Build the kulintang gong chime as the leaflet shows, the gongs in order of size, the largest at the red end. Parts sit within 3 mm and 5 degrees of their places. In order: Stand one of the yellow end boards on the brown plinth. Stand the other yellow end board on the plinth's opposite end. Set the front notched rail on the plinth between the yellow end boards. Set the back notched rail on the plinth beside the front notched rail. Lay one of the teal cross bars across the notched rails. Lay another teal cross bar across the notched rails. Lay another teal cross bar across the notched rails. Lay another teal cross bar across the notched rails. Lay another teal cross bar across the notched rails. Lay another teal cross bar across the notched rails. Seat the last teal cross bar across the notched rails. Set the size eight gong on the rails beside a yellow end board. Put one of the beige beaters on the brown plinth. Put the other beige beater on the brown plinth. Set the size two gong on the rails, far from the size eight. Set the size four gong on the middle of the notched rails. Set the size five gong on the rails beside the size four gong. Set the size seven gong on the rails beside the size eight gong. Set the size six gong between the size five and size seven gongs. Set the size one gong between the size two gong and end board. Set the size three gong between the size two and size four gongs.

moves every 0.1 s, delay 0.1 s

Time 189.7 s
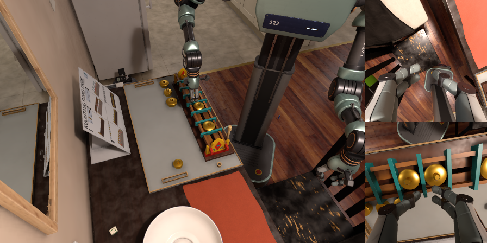C551 R512727475501600497518497402021t500480646i512519646m488519646e508637550 L634708352502600500403501525024t500521645i512480647m488480646e659666425

R488499440500512501500
R487499441500513501500
R487498441501513500500
R487498442501513500500
R487499442500512501500
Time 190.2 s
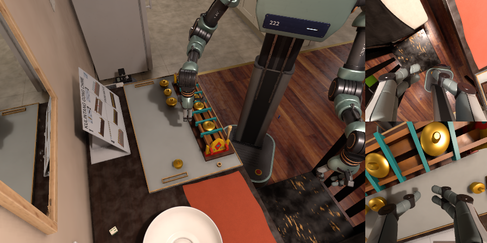C551 R505728443501600498495499400021t500480646i512519646m488519646e524665521 L634708351502600500403501525024t500521645i512480647m488480646e659666425

R487502440500513501500
R487511442500513501500
R487521444500512501500
R489527452500510501500
R490527459499509501500
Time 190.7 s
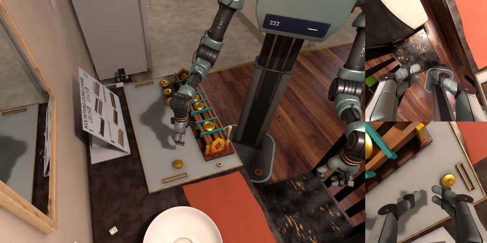C551 R498733412501600500473500404021t500480646i512519646m488519646e529669485 L634708351502600500403501525024t500521645i512480647m488480646e659666425

R493522469499507501500
R495515480499505501500
R497509490
hold
hold
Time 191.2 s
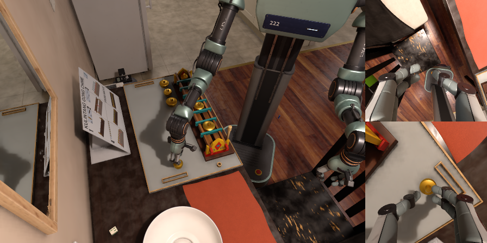C551 R495743397500600500462500407021t500480646i512519646m488519646e529662466 L634708351501600500403501525024t500521645i512480647m488480646e659666425

hold
R500499501
hold
R500503501
R500507501500501500500
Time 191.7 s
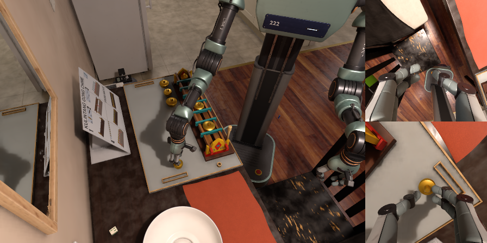C551 R495743396500600499462499407021t500480646i512519646m488519646e529662466 L634708352501600500403501525024t500521645i512480647m488480646e659666425

R500510500
R500510500t500506499i500495500m500496500
R500510501500500500500
R501507502t500506500m500496500
R501503501t500505500i500495500m500495500
